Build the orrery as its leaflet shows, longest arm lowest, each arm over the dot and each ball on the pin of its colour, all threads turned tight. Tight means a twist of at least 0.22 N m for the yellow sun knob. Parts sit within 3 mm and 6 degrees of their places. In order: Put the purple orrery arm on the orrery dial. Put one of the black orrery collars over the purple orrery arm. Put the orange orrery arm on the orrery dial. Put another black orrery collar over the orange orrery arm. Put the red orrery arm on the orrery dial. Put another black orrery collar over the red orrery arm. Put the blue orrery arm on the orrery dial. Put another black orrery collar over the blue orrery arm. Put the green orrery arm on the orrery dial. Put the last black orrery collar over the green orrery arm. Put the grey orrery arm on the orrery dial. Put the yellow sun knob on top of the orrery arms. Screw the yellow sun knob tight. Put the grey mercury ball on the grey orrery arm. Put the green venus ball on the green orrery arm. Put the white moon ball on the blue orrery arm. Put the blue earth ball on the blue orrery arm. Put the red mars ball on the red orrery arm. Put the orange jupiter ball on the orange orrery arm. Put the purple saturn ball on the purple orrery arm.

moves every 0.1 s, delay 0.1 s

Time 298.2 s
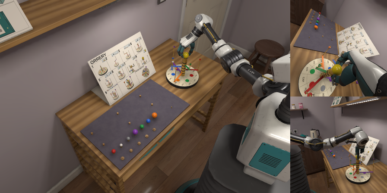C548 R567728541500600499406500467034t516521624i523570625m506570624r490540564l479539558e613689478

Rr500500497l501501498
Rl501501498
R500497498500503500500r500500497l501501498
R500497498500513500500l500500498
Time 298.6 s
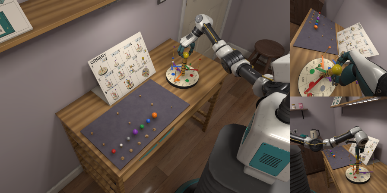C548 R567728541500600500406500467034t516521624i523570625m506569625r491540561l479540555e614690478

R500497498501523499500r499500497l500500498
R501497499501533499500
R501497499500540500500r500501498l500501498
R500497498500544501500
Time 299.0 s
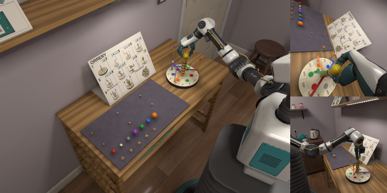C548 R567728541501600500400501501033t515521624i523570625m507570625r490540558l479540553e625698477

R500497498501545501500
R500497498500546500500r499501499l500501499
R500497498500548500500
R500497498500551500500
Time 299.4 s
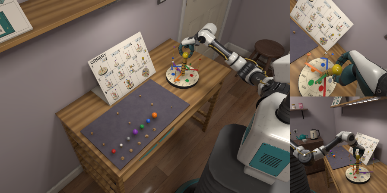C548 R567728541500600500420500561033t515522624i523570625m507570625r490541556l478542551e639705473

R500498498500553500500t502519495i499493499r500502499
R501497499500556500500
R501497499500556499500
R501497498500556499500
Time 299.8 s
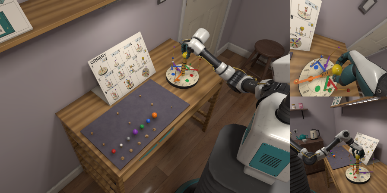C548 R567728542499600500482500598034t515522624i523570625m507570625r490543555l478542551e626715467

R501497498499556499500
R501497498499555499500t502518496i499494499m499492497
R501497497499551499500m499493497
R501497497500548499500
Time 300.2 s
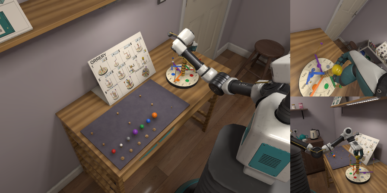C548 R567728542499600500556500583034t515521624i523570625m506570625r490543555l478542551e601713462

R501497497499543499500t501510498i500497499m500496499
R501497497499537499500t500501500i500499500m500499500
R501497497500521499500t500498500i500502500m500501500
R501497497500497500500t501496500i500504500m500503500
